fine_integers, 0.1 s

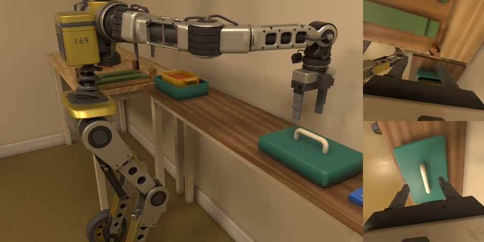R 419 -603 143, -1 1 -100, 100 2 -1, 76. L 323 381 145, 1 1 -100, 100 3 1, 76. Base. Camera -268 -1185 471, 42 82 -39, 89 -46 -2
41889,-60309,14305,-21853,-22342,-5,7583,32308,38102,14454,-21893,-22518,-177,7583,0,0,0

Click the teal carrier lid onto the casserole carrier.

42008,-62209,13098,-21903,-22405,79,7583,32316,38087,14433,-21894,-22517,-177,7583,0,2,0
